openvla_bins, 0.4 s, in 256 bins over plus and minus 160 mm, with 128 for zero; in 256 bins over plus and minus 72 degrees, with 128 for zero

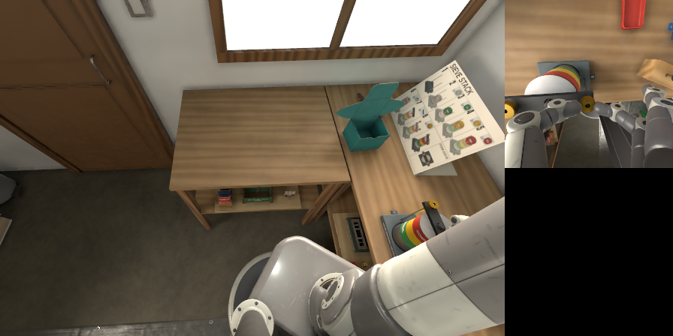R 582 233 631, 0 55 83, -4 83 -55, 19, tips 0 -24 158, 30 100 175, 0 18 161, -30 94 176. Base. Camera 875, 0 -48 -88

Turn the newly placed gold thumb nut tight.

127 127 128 128 166 199 7 128 128 128 128 128 128 128 128 128 128 128 128 128 128 128
